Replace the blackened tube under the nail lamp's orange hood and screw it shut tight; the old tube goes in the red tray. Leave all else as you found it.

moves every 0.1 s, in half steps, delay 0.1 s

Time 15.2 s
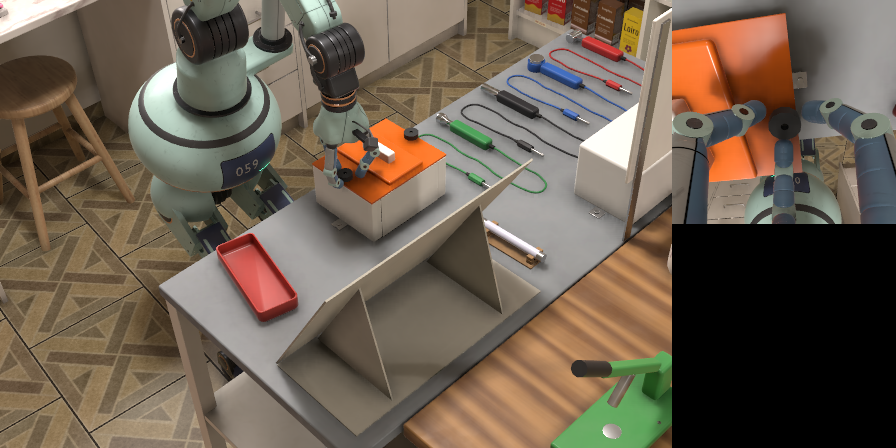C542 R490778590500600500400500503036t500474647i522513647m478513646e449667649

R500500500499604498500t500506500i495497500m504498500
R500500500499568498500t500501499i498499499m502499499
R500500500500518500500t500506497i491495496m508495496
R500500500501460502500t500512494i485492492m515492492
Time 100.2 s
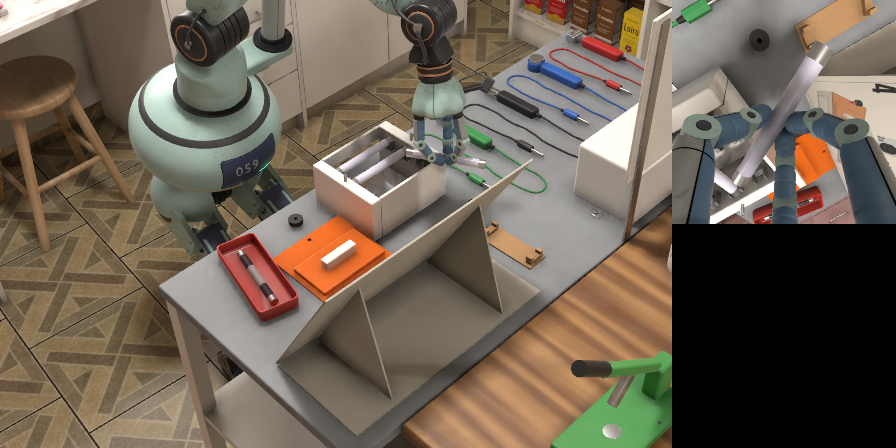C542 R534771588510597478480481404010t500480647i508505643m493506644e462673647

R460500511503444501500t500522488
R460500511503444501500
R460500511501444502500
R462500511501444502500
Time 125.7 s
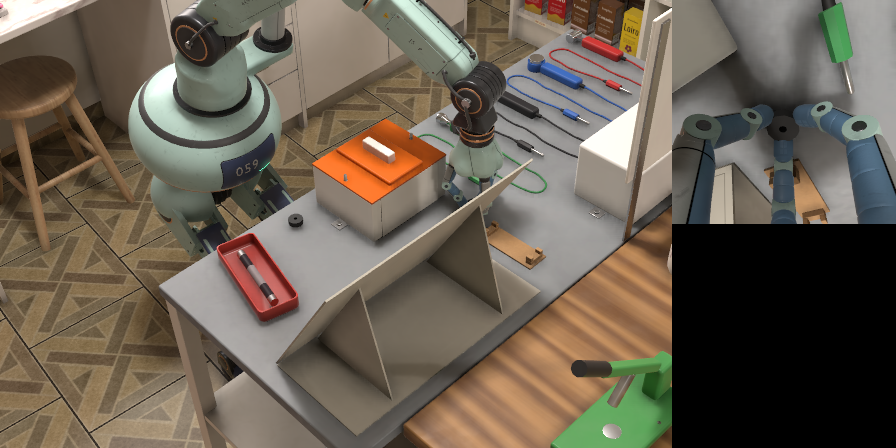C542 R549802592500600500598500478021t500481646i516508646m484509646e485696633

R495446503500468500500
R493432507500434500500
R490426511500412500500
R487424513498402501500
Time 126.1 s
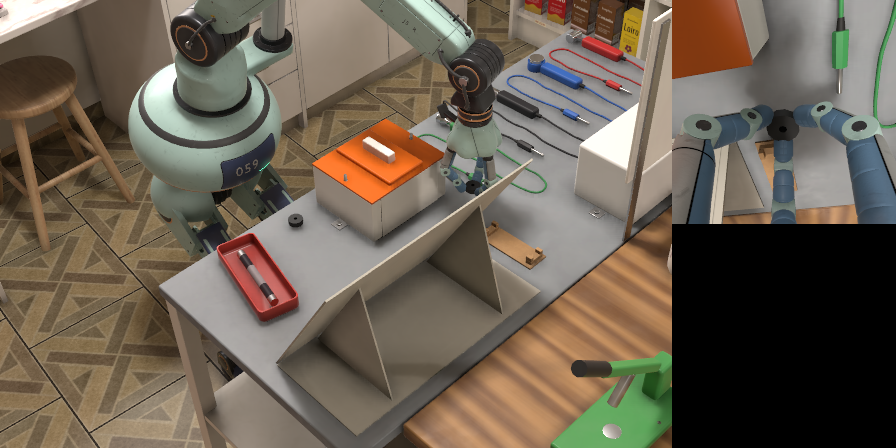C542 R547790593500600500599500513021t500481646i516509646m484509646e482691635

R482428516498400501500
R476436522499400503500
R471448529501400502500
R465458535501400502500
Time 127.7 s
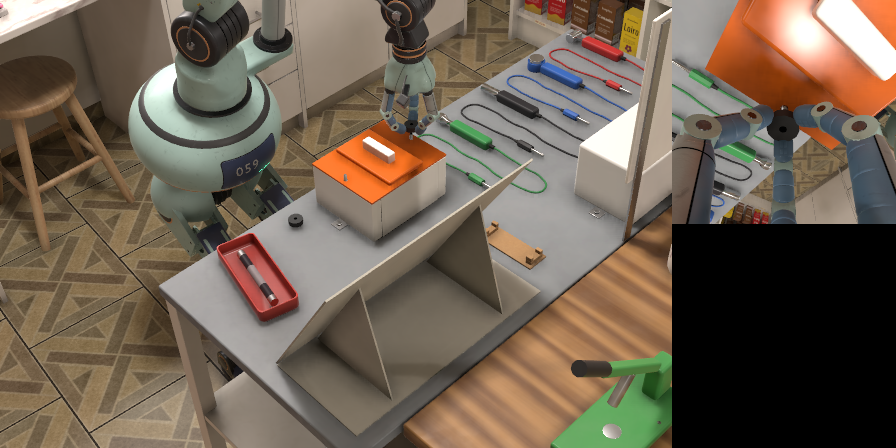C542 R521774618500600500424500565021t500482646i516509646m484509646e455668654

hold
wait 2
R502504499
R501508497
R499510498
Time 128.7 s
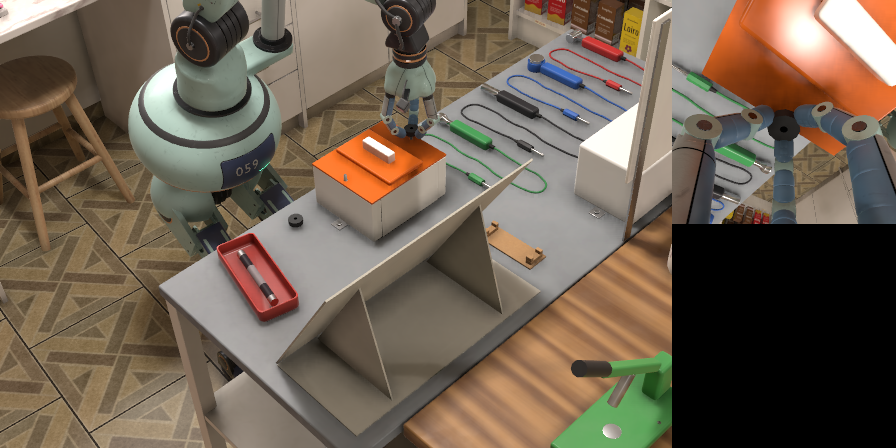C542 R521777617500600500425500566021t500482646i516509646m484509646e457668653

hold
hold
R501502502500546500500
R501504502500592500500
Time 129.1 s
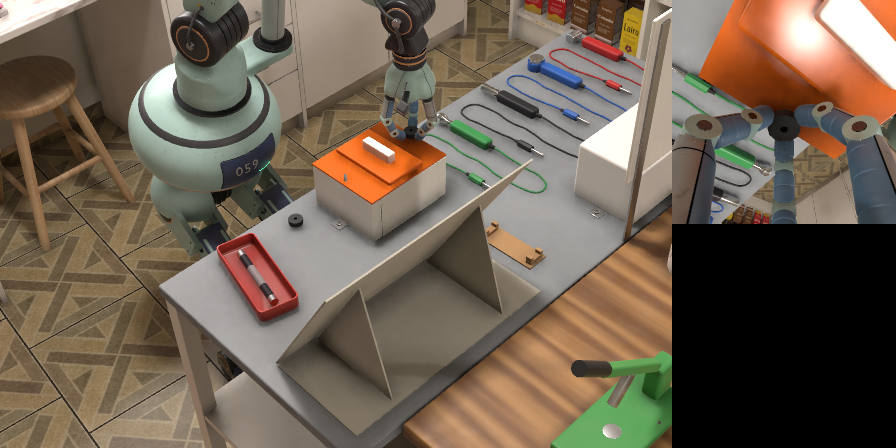C542 R521778617500600500425500566021t500482646i516509646m484509646e457668653

R501504502500610500500
R501504502500610500500
R501504502500612500500i480493490
R503504501500612500500
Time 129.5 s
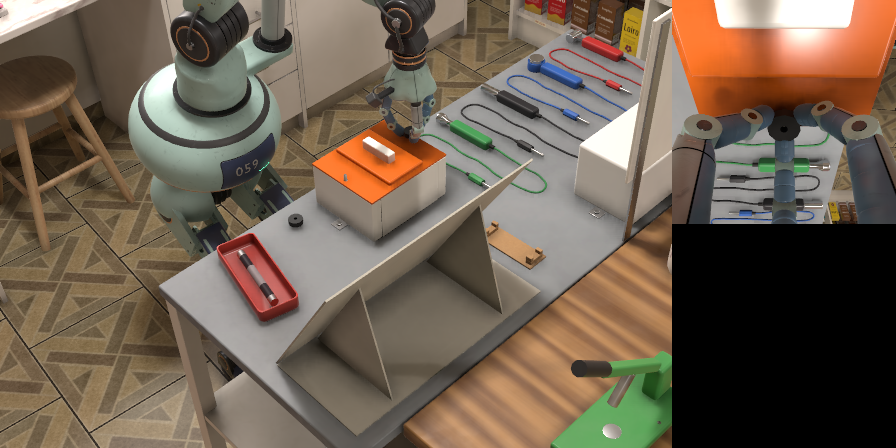C542 R521778617500600500489500599021t500482646i516509646m484510646e457668653

R502504499502612499500
R502504499502612499500
R503504501500614500500
R503504501500614500500
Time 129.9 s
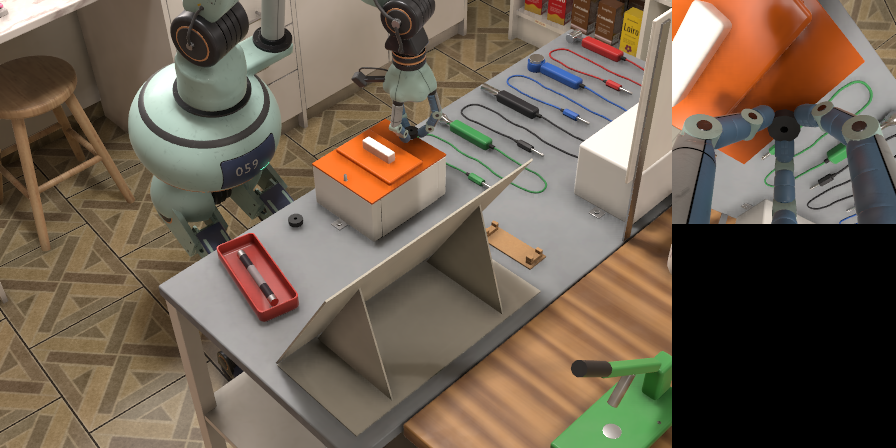C542 R521778617500600500566500575021t500482646i516509646m484510646e457668653

R502504499501612497500
R502504499501614497500
R502504499500612500500
R502504499500612500500t500514492m518488489
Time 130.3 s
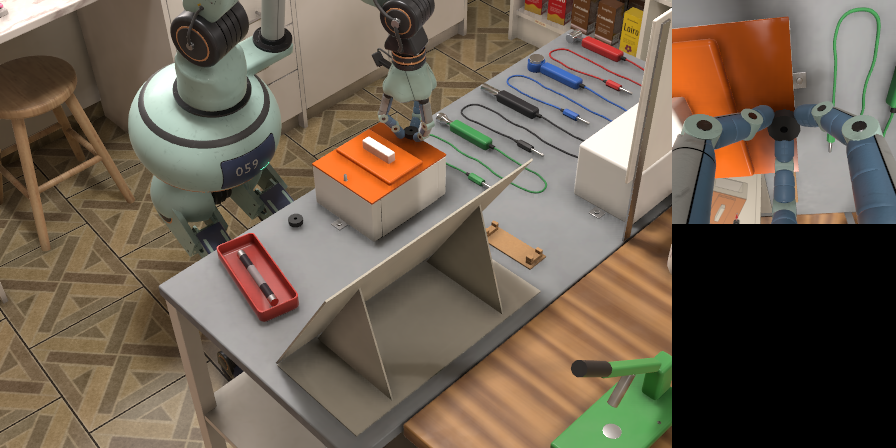C542 R521778617500600500600500501021t500482646i516509646m484510646e457668653

R502504499502612499500
R502504499502612499500
R502502499502614499500
R500502500500614500500
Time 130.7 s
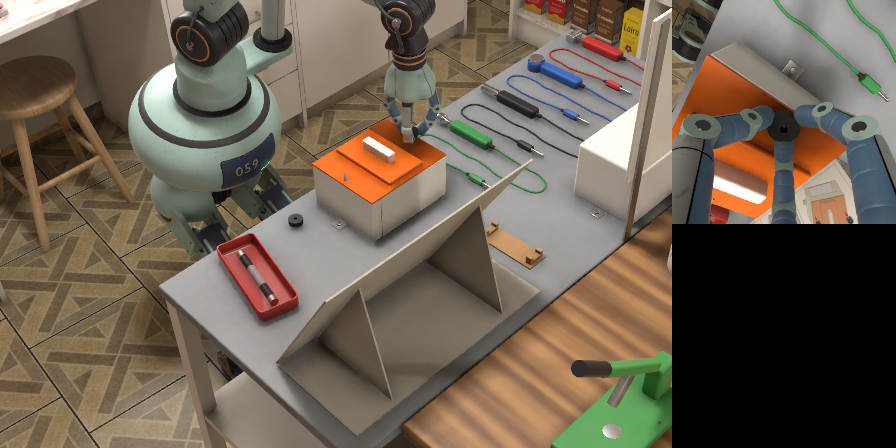C542 R521778617500600500568500427021t500482645i516509646m484509646e457668653

R499504498500614500500
R499504498500612500500
R500502500501610497500
R500502500501612497500
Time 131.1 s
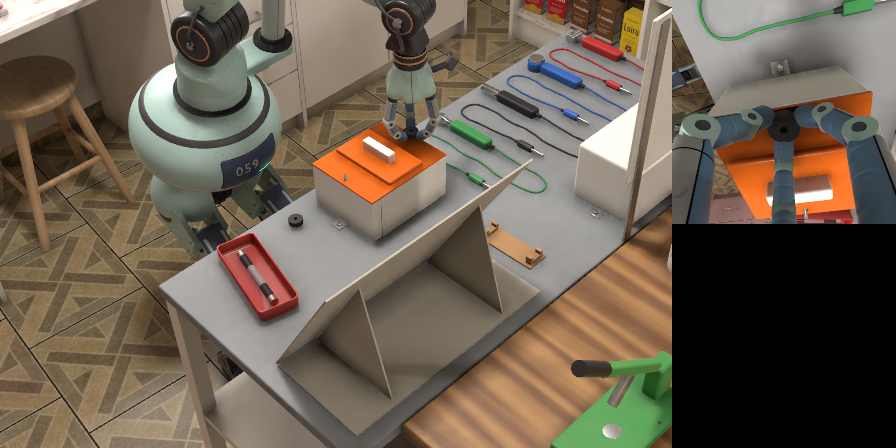C542 R521778617500600500481500402021t500482645i515510646m484509646e457668653

R500504500500612500500
R500504500500614500500
R500502500502614499500
R498502501502612499500t500510496i485494493m515491493
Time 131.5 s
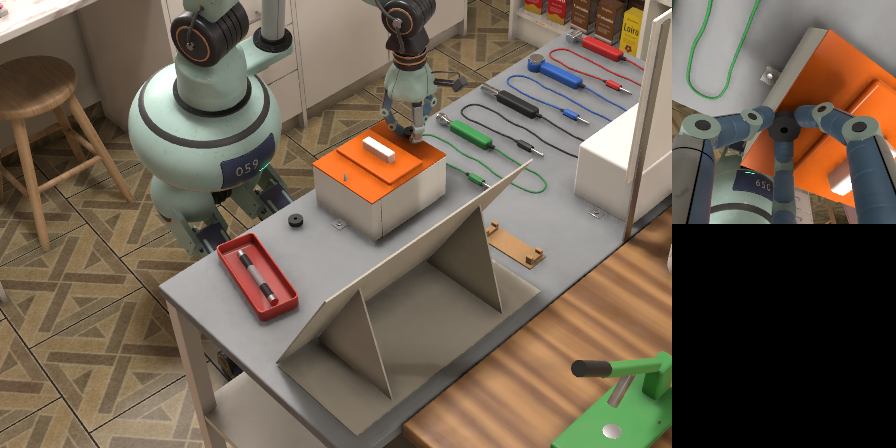C542 R521778617500600499420500440021t500482645i515510646m484509646e457668653

R500504500502614499500t500504499i495498498m505497498
R500504500500606500500t500499500i501501500m499501500
R501502502500562500500t500497500i502502500m497501500
R501502502500512500500t500496500i503503500m496502500
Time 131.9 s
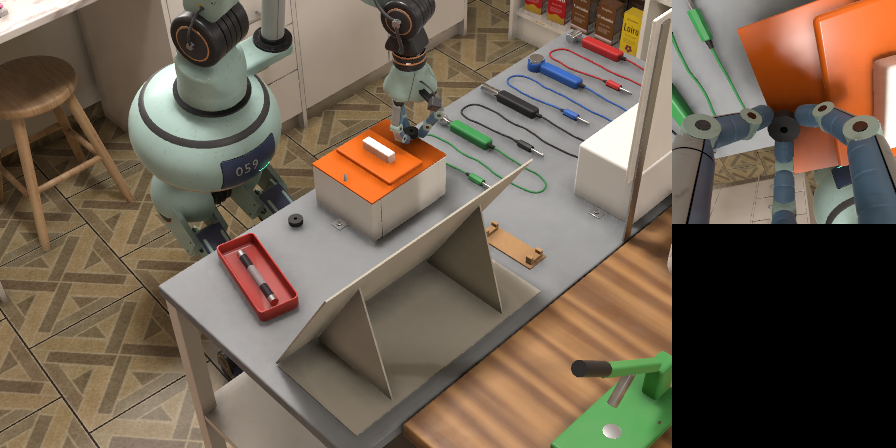C542 R521778617500600500403500523024t500481645i517510646m483511646e457668653

R500502500500456500500i502502500
R500500500500412500500t500499500
R500500500500392500500t500499500i503501500m498501500
R500500500498390501500t500498500m498501500
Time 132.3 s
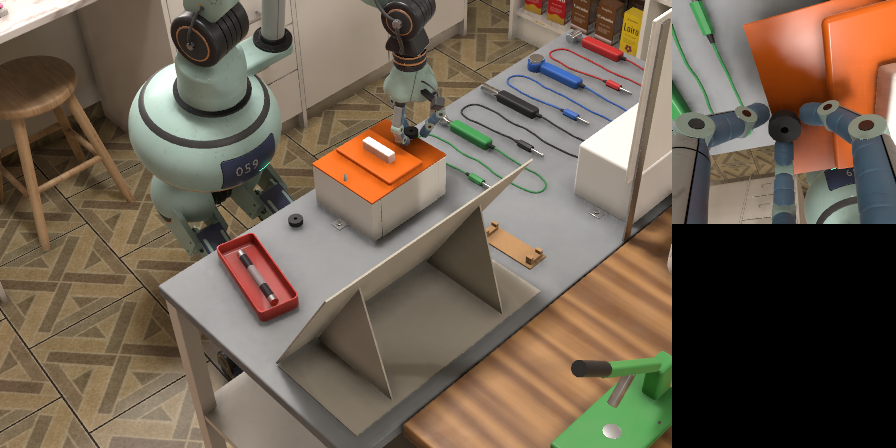C542 R521778617500600500400500492031t500477645i520512646m479512646e457668653

R500500500498390501500t500497501
R500498500500390500500t500497501
R500498500500388500500i501500500
R500500500500390500500
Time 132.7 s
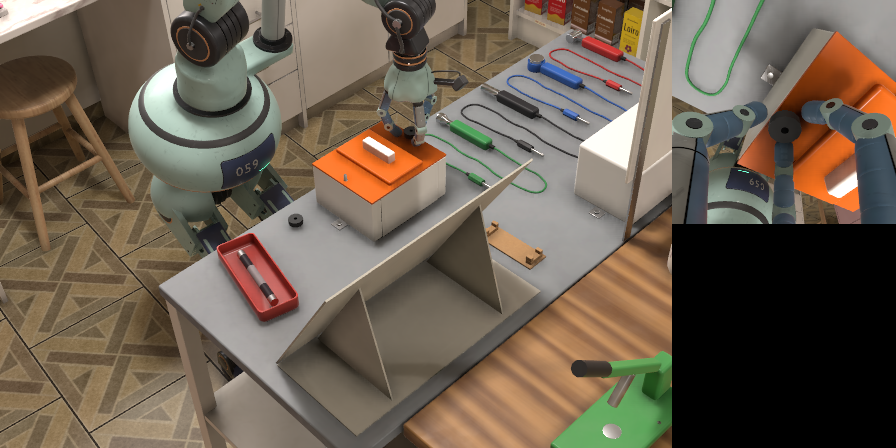C542 R521778617500600500439500421035t500475646i522513646m478513646e457668653

R500500500500388500500
R500500500498390501500
R500500500498388501500
R500500500501388502500
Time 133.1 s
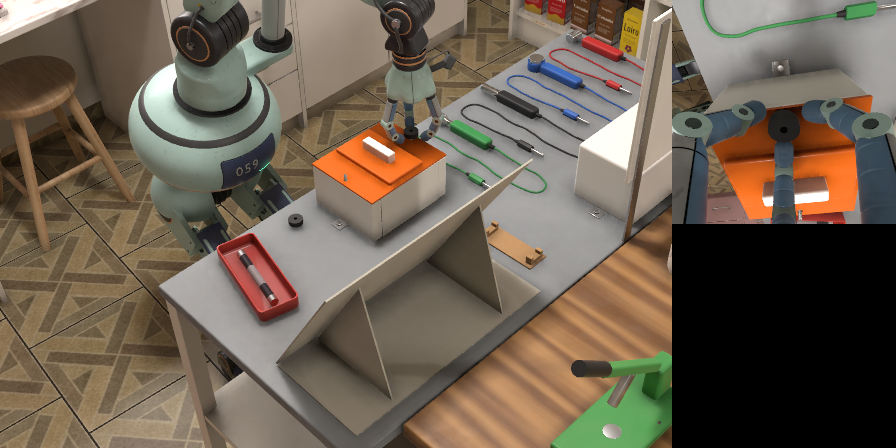C542 R521778617500600500516500401036t500474646i523513646m478513646e457668653

R500500500501392502500
R500500500498390501500
R500498500498388501500
R500498500500388500500
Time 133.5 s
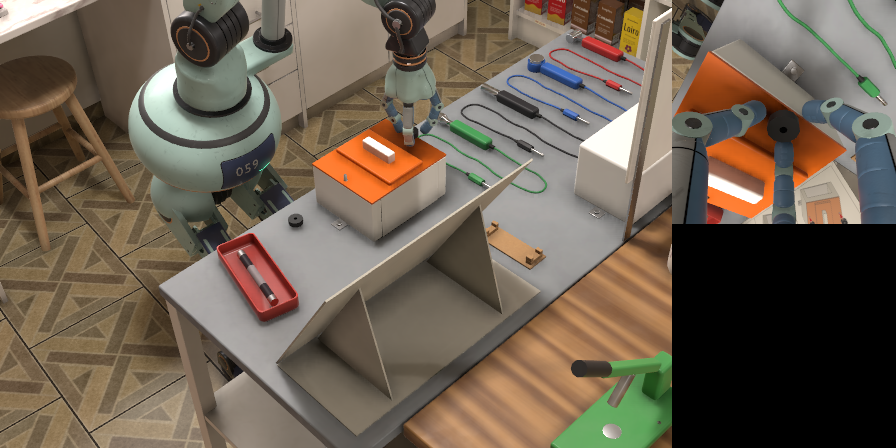C542 R521778617500600500589500455036t500474646i523513646m478513646e457668653

R500500500500390500500
R500500500498390501500
R500500500498390501500
R500500500498390501500
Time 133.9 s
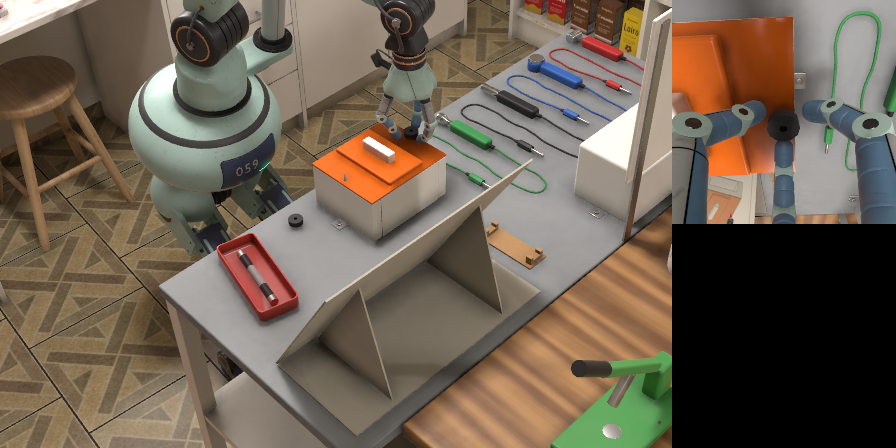C542 R521778617500600500597500526036t500474646i523513646m478513646e457668653

R500500500500388500500
R500500500501388502500
R500500500498388501500
R500500500498392501500
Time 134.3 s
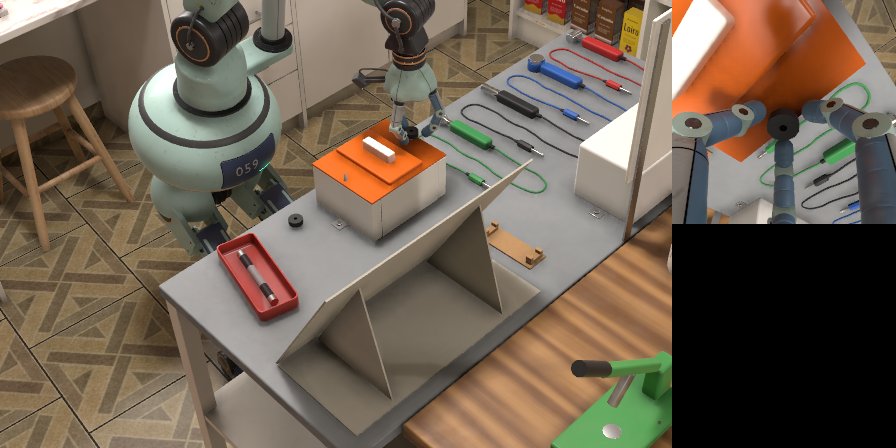C542 R521778617500600500545500589036t500474646i523513646m478513646e457668653

R500498500498392501500
R500500500500390500500t500505500i496498500m504498500
R500500500500390500500
R500500500498398501500i496498500m504498500
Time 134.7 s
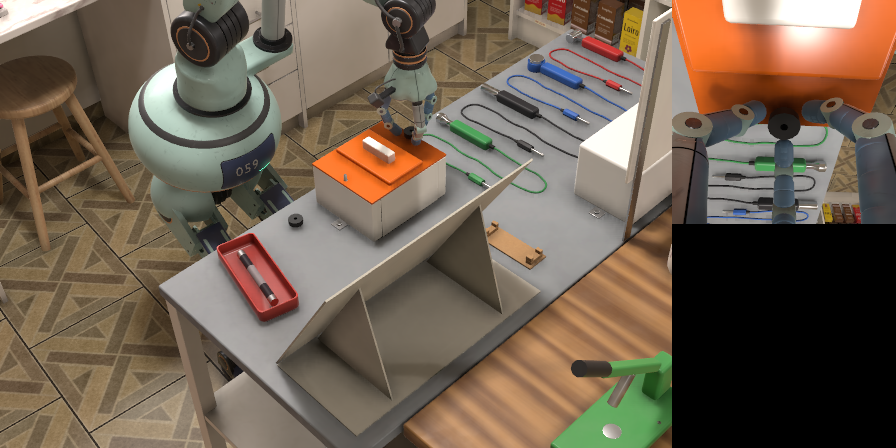C542 R521778617500600500455500589032t500476646i521512647m479512646e457668653

R500500500498436501500t500504500i496498500m504498500
R500500500500476500500t500501500i499499500m501499500
Rt500505498i493496497m506496497
Rt500511495i486492493m513492493
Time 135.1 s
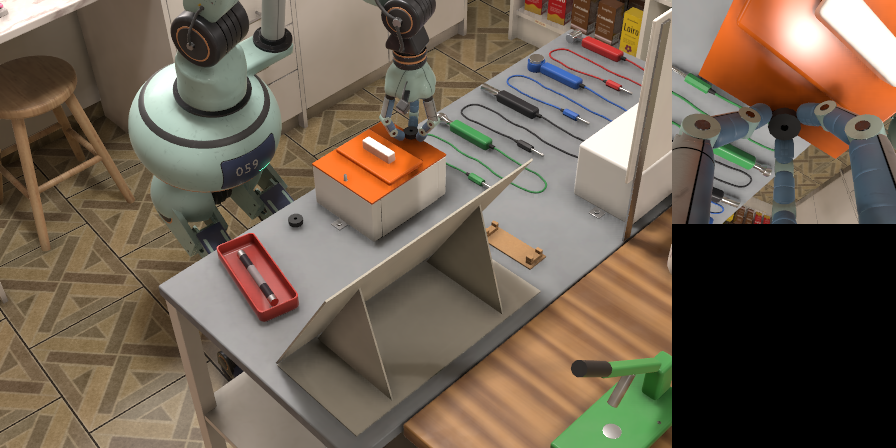C542 R521778617500600500425500566025t500479647i518511647m482510646e457668653

R500500500500508500500t500516492i481489488m519489489
R500500500500546500500i482489489m517490490
R500500500500588500500t500514493
R500498500502608499500
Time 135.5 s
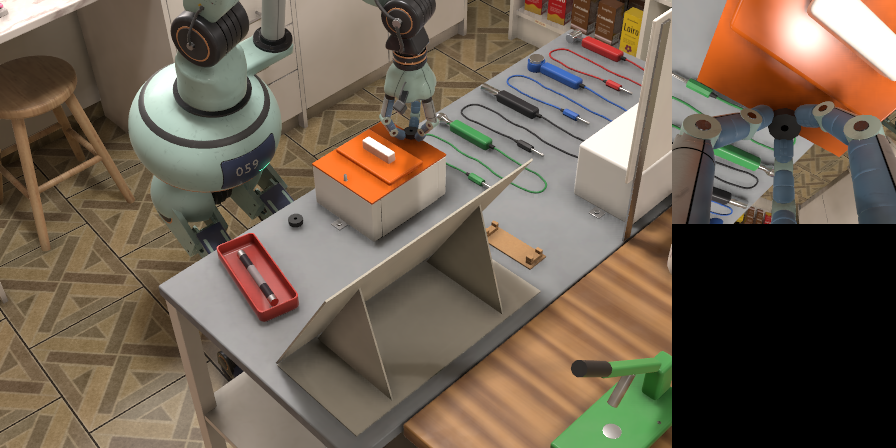C542 R521778617500600500434500576021t500481646i516510645m484509645e457668653

R498498501502610499500m517492491
R498498501500612500500
R498498501500610500500
R498500501500612500500
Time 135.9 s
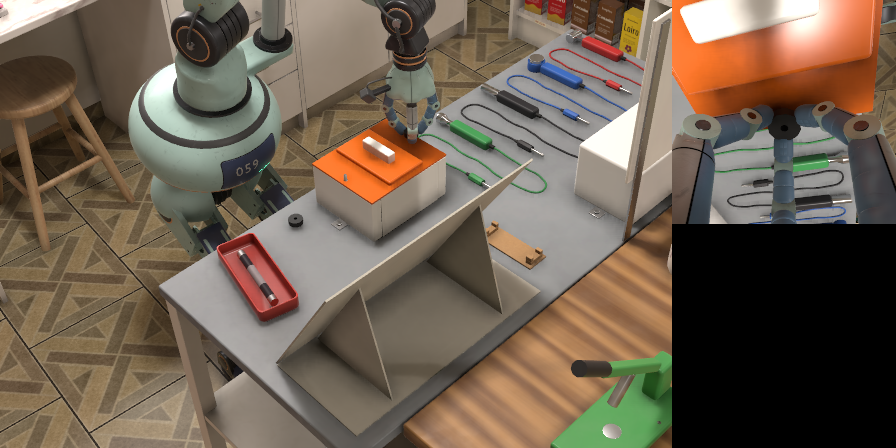C542 R521778617500600500511500599021t500481646i516509645m484509645e457668653

R499500503502610499500
R499498503502612499500
R499498503500612500500
R499498503500610500500
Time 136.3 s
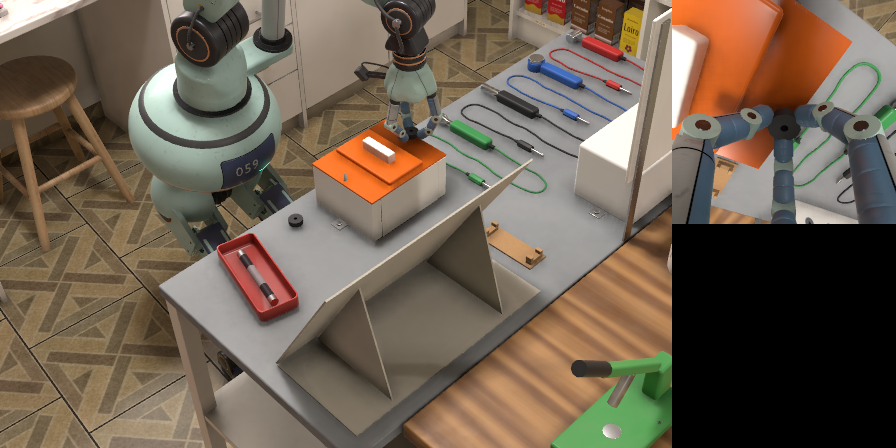C542 R521778617500600500587500550021t500481646i516509645m484509645e457668653

R501498502502612499500
R501500502502612499500
R501500502502612499500
R501498502499610498500
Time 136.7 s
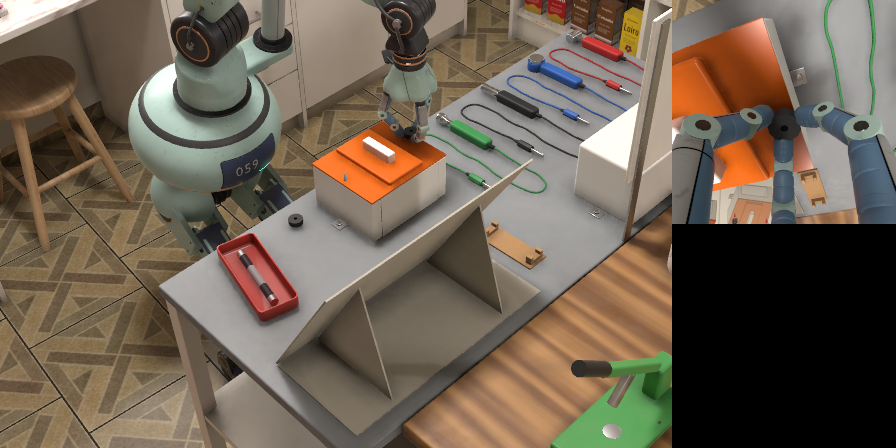C542 R521778617500600500598500479021t500481646i516509645m484509645e457668653

R501498502499612498500
R501498502502612499500
R501498502502612499500
R503498501500612500500
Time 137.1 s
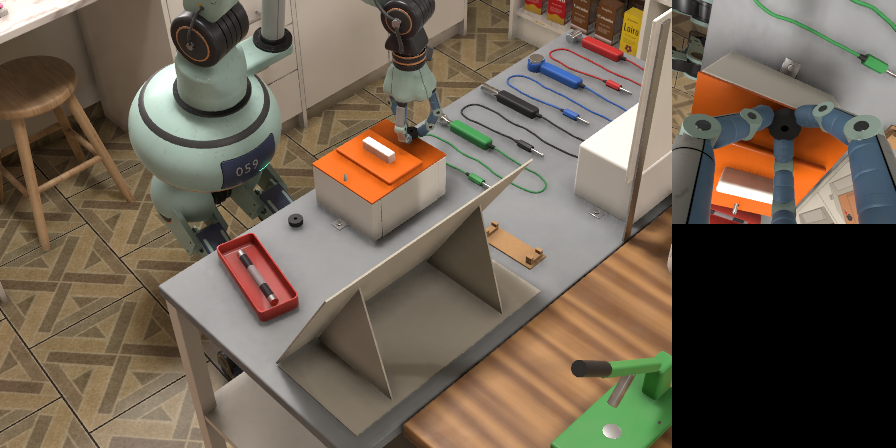C542 R521778617500600500551500414021t500482645i516510645m484509645e457668653

R503498501499610498500
R501498502501610497500
R501498502501612497500
R502498499500612500500
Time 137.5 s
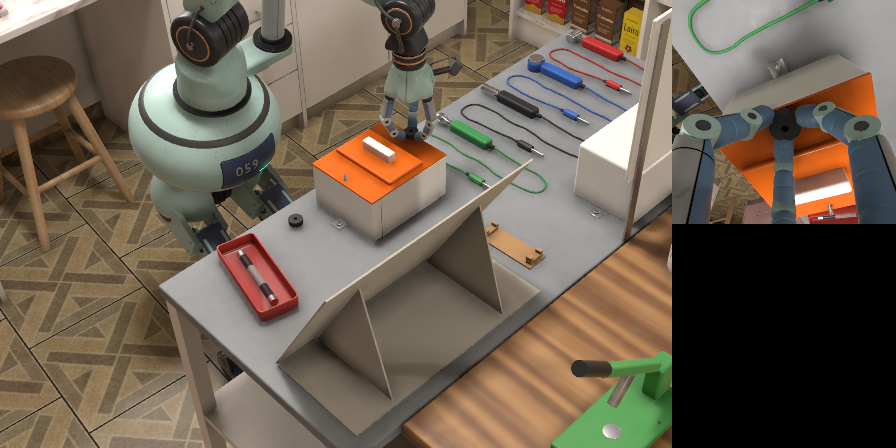C542 R521778617500600500470500405021t500482645i516510645m484509645e457668653

R502498499500610500500
R502500499500612500500
R500498500499612498500t500510495i487492493m513493493
R500498500499610498500t500504499i495497498m505498498
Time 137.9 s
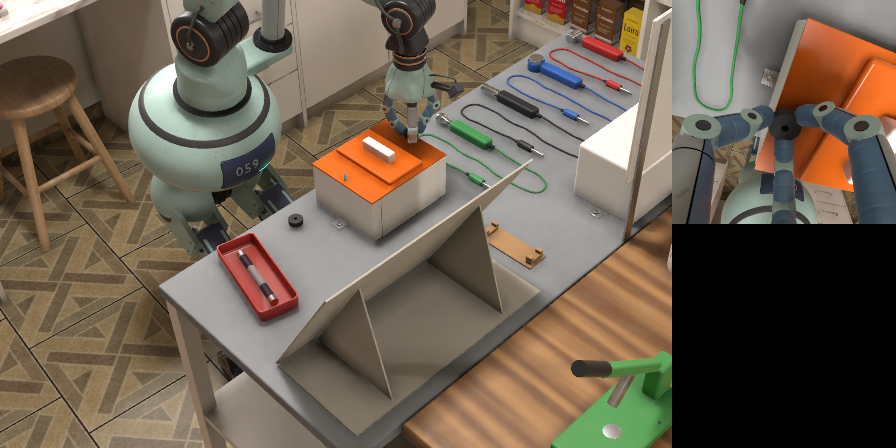C542 R521778617500600500409500459021t500482645i516510645m484509645e457668653

R500500500502604499500t500499500i501500500m499501500
R500500500502562499500t500497500i502502500m497502500
R500500500500512500500t500496500i503502500m496502500
R500500500498454501500
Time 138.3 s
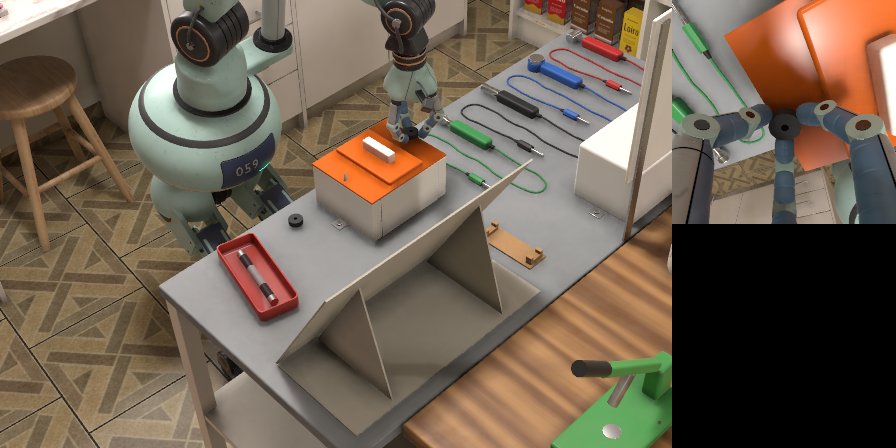C542 R521778617500600500403500525025t500479646i519510646m483511646e457668653

R500500500498410501500t500498500m497501500
R500500500500392500500t500498500i502501500m497501500
R498500501500392500500t500498500i502501500m497501501
R500500500498390501500t500498501m498501501
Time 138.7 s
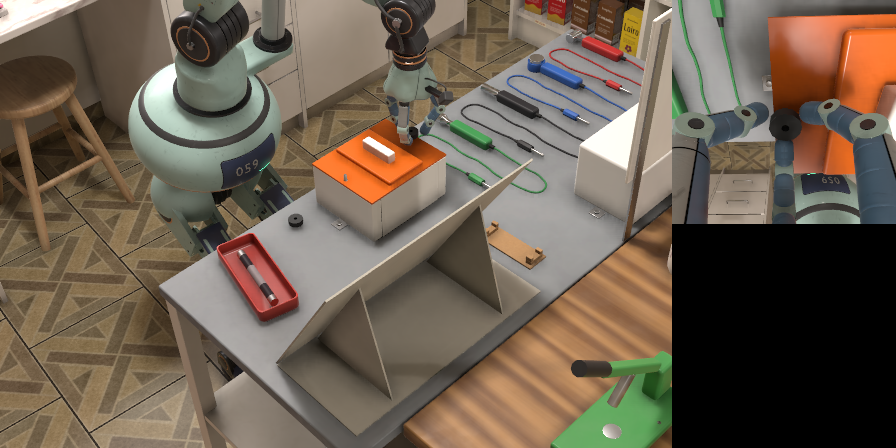C542 R521778617500600500404500471032t500476646i521512646m479512645e457668653

R500500500498390501500
R500500500501388502500t500499500
R500500500501390502500t500499500
R500500500500388500500
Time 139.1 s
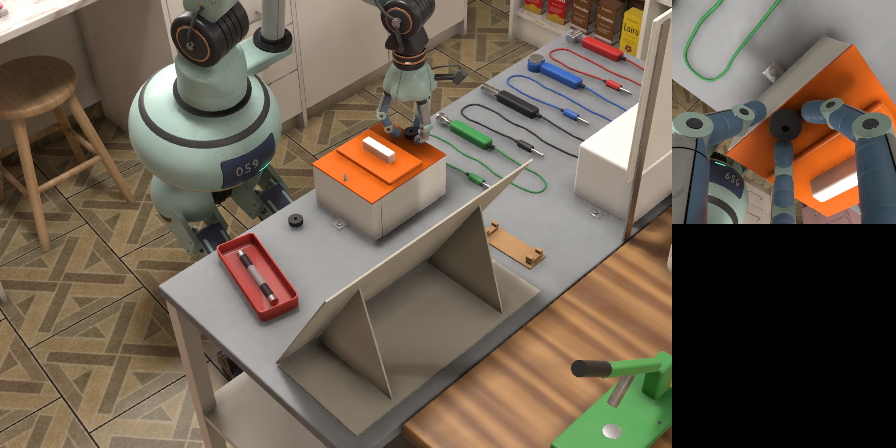C542 R521778618500600500456500410036t500474647i522513646m478513646e457668653

R500500500500388500500
R500500500498392501500
R500500500498392501500
R500500500500388500500
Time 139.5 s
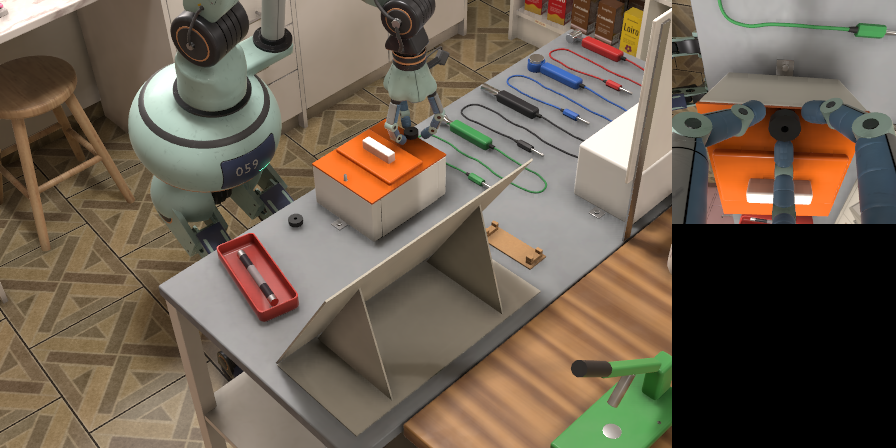C542 R521778618500600500537500407036t500474647i522513646m478513646e457668653

R500500500500388500500
R500500500498390501500
R500500500498390501500
R500500500499388503500
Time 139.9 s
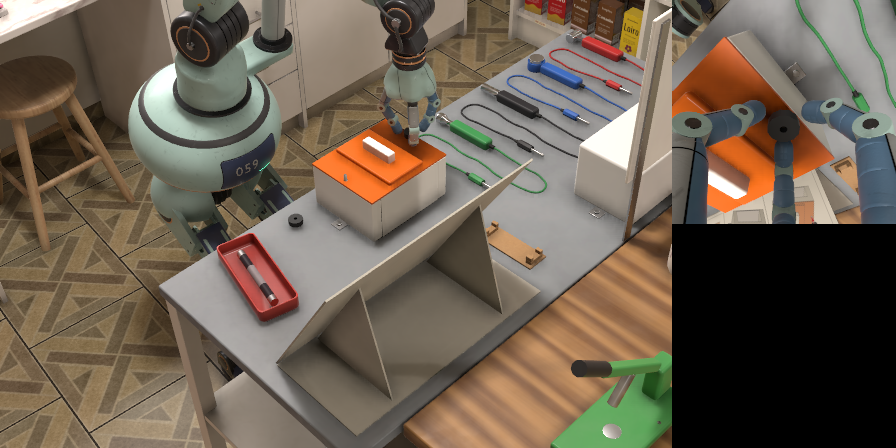C542 R521778618500600500593500464036t500474647i522513646m478513646e457668653

R500500500499388503500
R500500500500390500500
R500500500500388500500
R500500500498388501500
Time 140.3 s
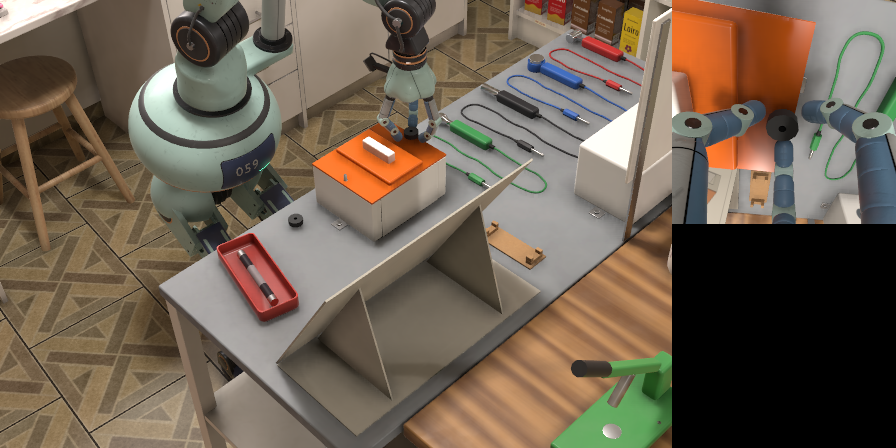C542 R521778618500600500589500545036t500474647i522513646m478513646e457668653

R500500500498388501500
R500500500500390500500
R500500500500390500500
R500500500498390501500
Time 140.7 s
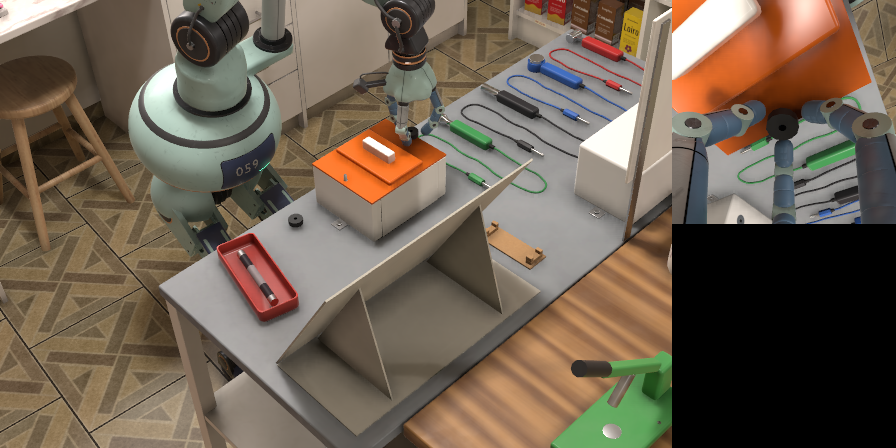C542 R521778618500600500516500599036t500474647i522513646m478513646e457668653

R500500500498390501500t500505500i497498500m504498500
R500500500498390501500
R500500500500396500500t500505500i497498500m504498500
R500500500500436500500t500505500i496498500m504498500
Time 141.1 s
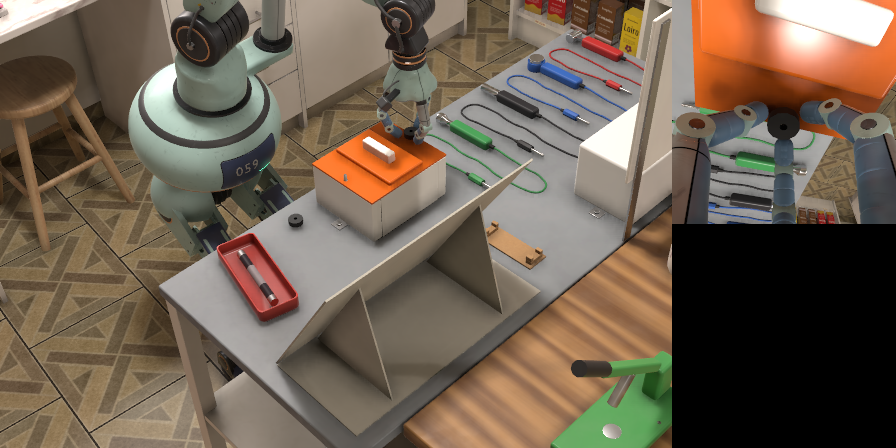C542 R521778618500600500446500584031t500477647i521512646m480512646e457668653

R499500498500478500500m503498500
Rt500501500i500501500m501500500
Rt500506497i493496497m507496496
R500500500500508500500t500512494i486491493m515491492
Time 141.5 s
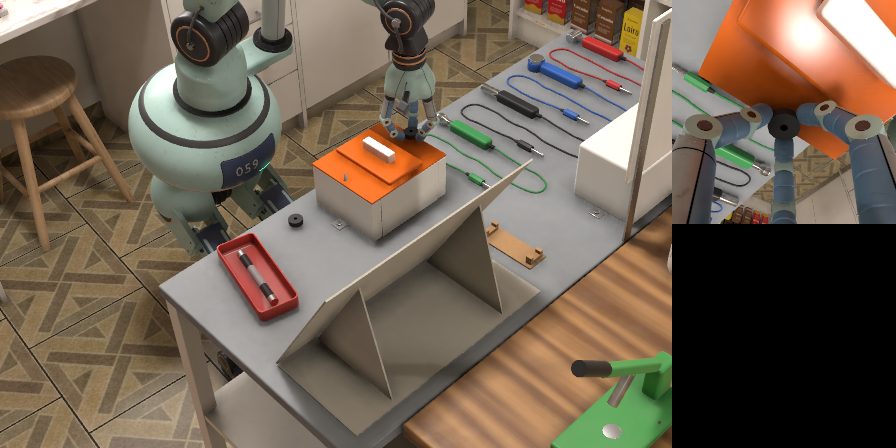C542 R521778617500600500424500565025t500480647i518511646m482510647e457668653

R500500500500548500500i487492494m514492493
R500500500500588500500t500510495m512492493
R500500500500608500500t500511495i487493493m513491493
R500500500500612500500t500513494i485492492m514490492
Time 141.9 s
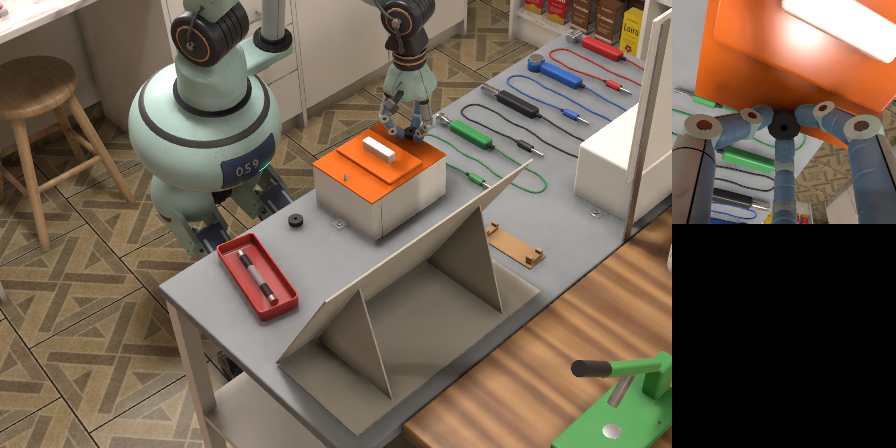C542 R521778617500600500450500587022t500481646i517510646m484510646e457668653

R500500500502612499500t500514493i484491490m516489490
R498500501502610499500t500515492i483490490m517489489
R498500501500612500500m517489490
R500500500500612500500t500515493i484490491
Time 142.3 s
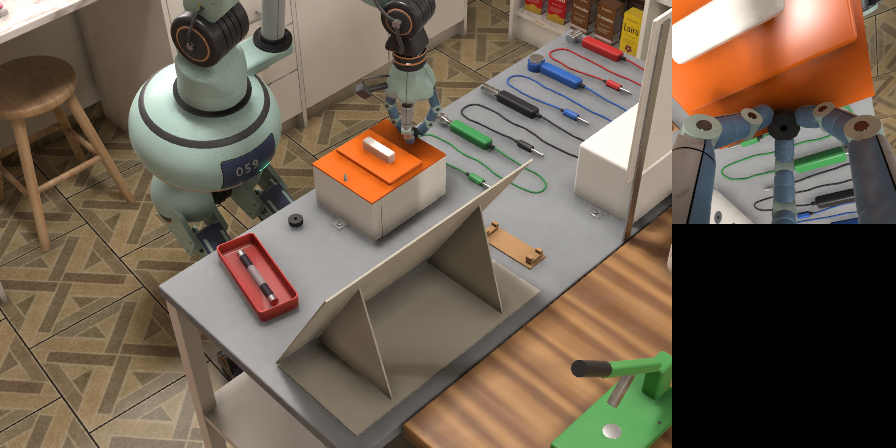C542 R521778617500600500531500595021t500481646i516510645m484509646e457668653

R498498501502610499500
R498498501502610499500
R499500503502612499500
R499500503502610499500
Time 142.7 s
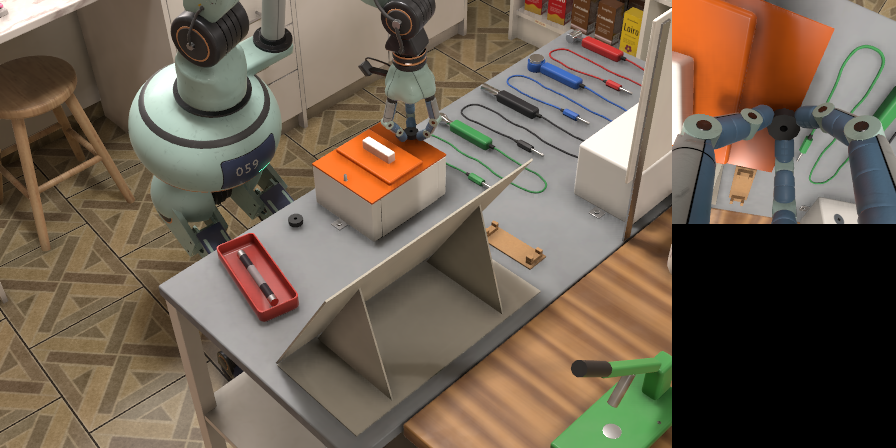C542 R521778617500600500591500541021t500482646i515510645m484510646e457668653

R499498503502612499500
R501500502500612500500
R501500502500612500500
R499498503502610499500
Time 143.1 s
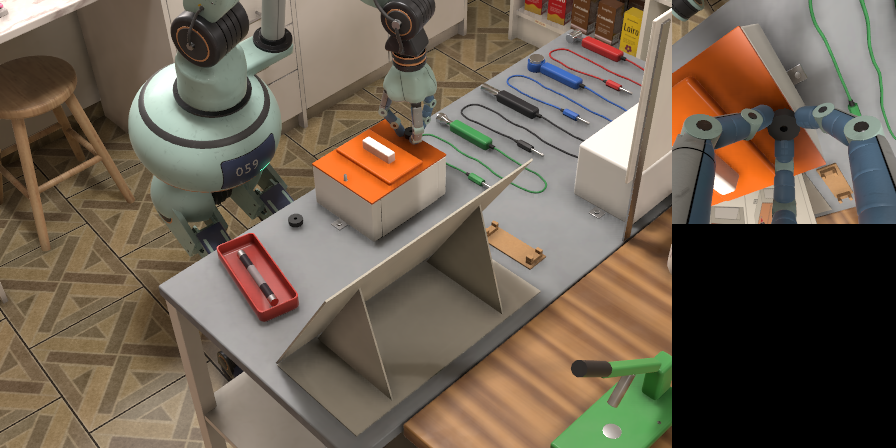C542 R521778617500600500591500459021t500482646i515510645m484510646e457668653

R499498503502610499500i485489491m517488489
R501500502501612497500
R501500502499612498500
R501498502500610500500
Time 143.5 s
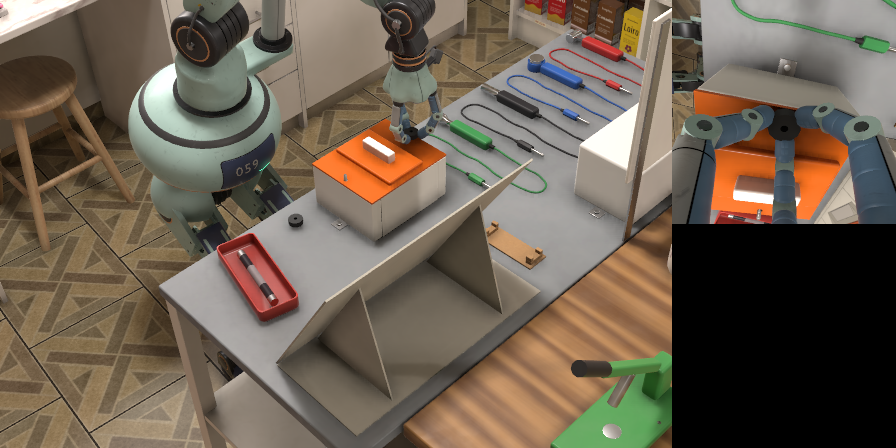C542 R521778617500600500531500405021t500482646i515510645m484510646e457668653

R501500502502610499500
R501500502501610497500
R501498502499612498500
R501500502500612500500
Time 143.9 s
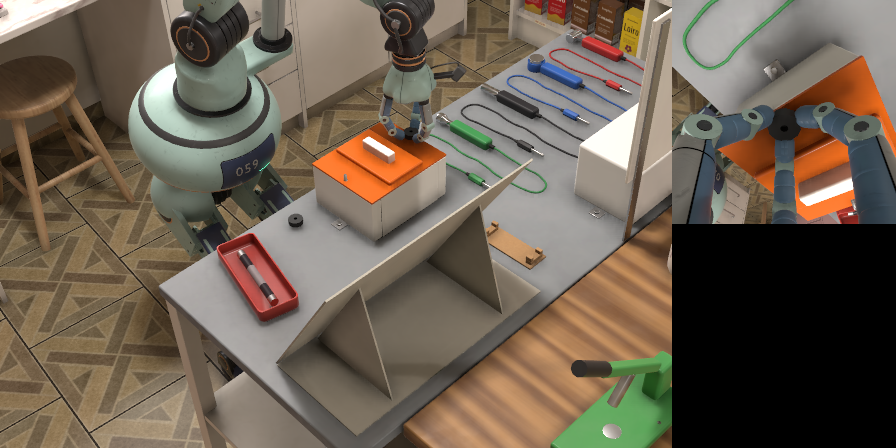C542 R521778617500600500443500418021t500482646i516510645m485510645e457668653

R501500502502612499500
R501498502502612499500t500511495i488491493m512490493
R501500502500612500500t500504498i496497498m504496498
R503500501500604500500t500499500i500501500m499501500
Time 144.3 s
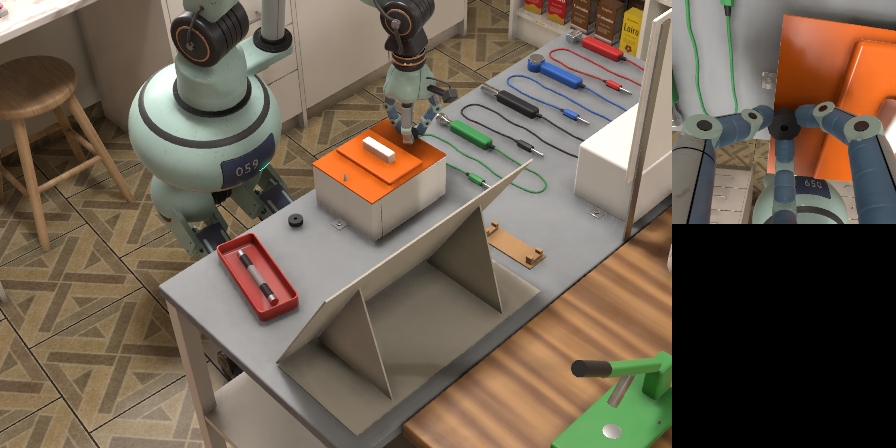C542 R521778617500600500403500477021t500482646i516510646m485510645e457668653

R502500499500564500500t500497500i502502500m497502500
R500500500500514500500t500495500i503503500m495502500
R500500500500454500500t500494500i505503500m494502500
R500500500500410500500i504502501
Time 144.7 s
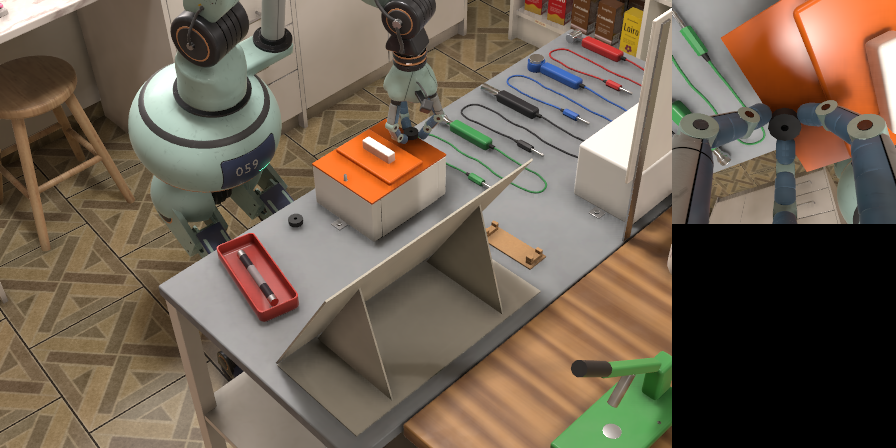C542 R521778618500600500402500519029t500477646i519512646m481512646e457668653

R500500500500394500500m497501501
R500500500498390501500
R500500500498390501500
R500500500500388500500
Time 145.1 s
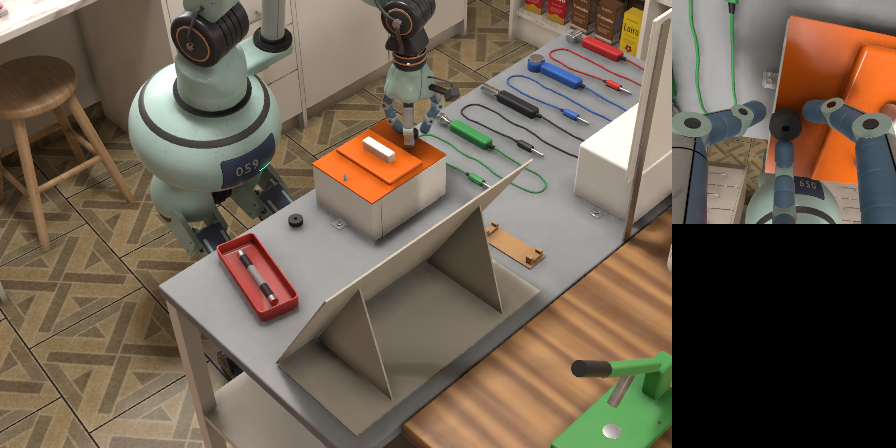C542 R521778618500600500411500454037t500474646i523513647m477513646e457668653

R500500500500390500500
R500500500500388500500
R500500500500388500500
R500500500498390501500
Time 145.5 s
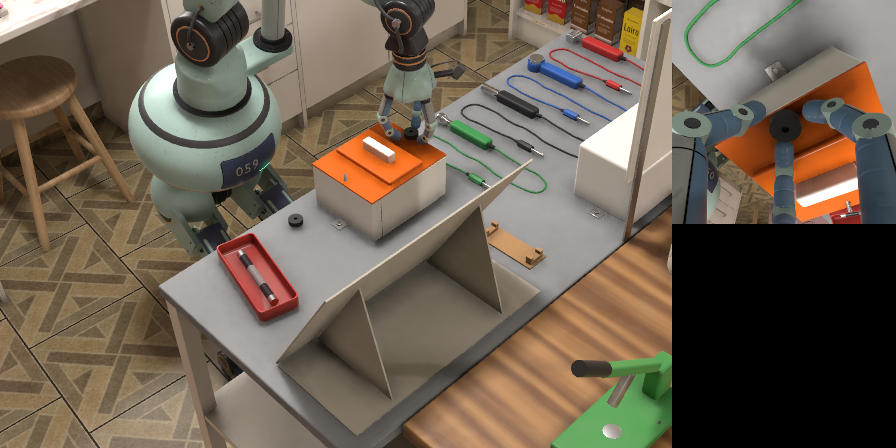C542 R521778618501600500486500401037t500474646i523513647m477513647e457668653

R500500500498388501500
R500500500499388503500
R499500498501390502500
R500500500500390500500
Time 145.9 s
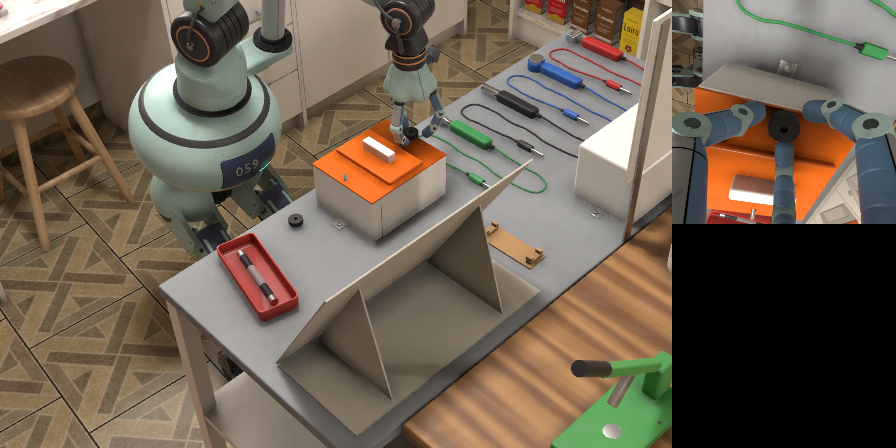C542 R521778618500600500564500423037t500474646i523513647m477513647e457668653

R500500500500390500500
R500500500498388501500
R500500500498388501500
R500500500498390501500
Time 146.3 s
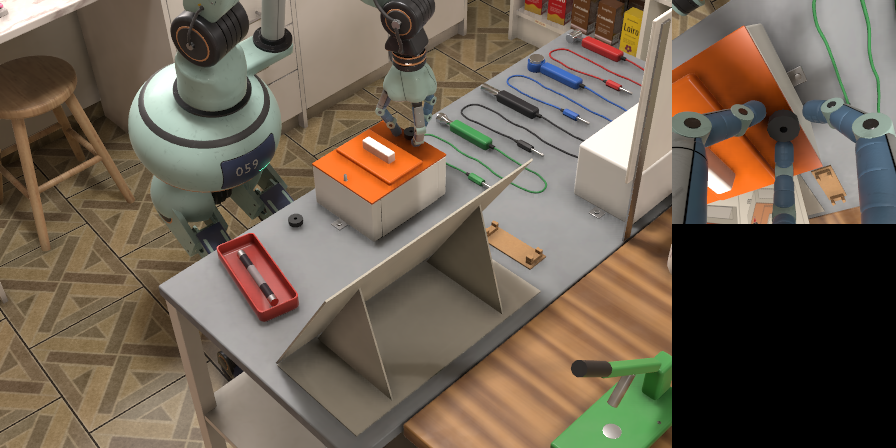C542 R521778617500600500599500484037t500474646i523513647m477513647e457668653

R500500500500390500500
R500500500501388502500
R500500500498390501500
R501500502498388501500
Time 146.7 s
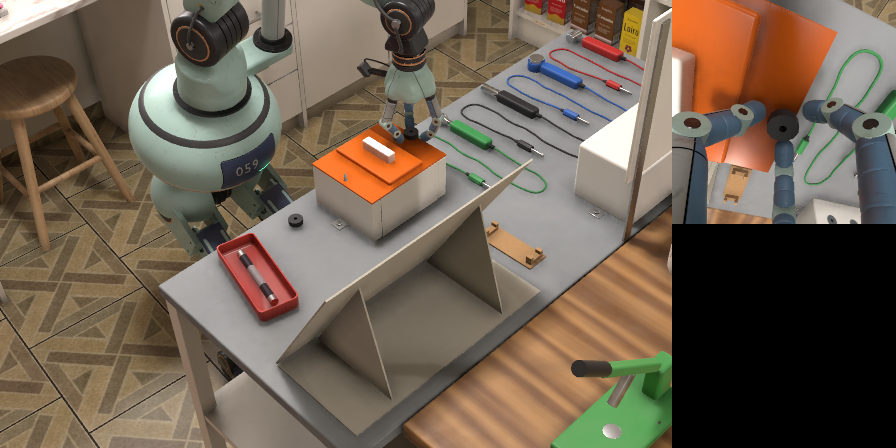C542 R521778617500600501578500562037t500474646i523513647m477513647e457668653

R500500500498390501500
R500500500500390500500
R500500500500390500500
R500500500498390501500t500504501i496497500m504497500
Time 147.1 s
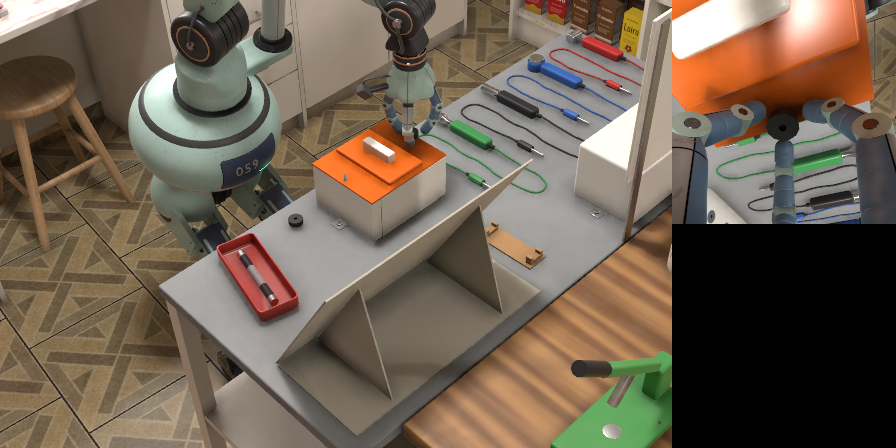C542 R521778618500600500506500600037t500474646i523513647m477513647e457668653

R500500500498390501500
R500500500500398500500t500504500i495497500m504497500
R500500500500434500500t500505500i495497500m505498500
R500500500500476500500t500504499i496498499m503498499
